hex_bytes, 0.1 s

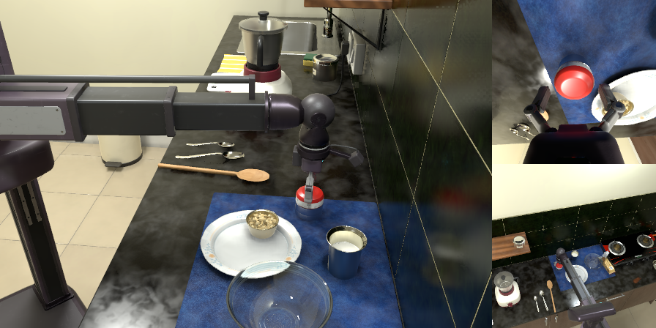R 142 609 862, 0 100 0, -22 1 -98, 70. Camera 1523, 0 53 85, 100 0 0

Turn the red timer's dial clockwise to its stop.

80080084A800800800000
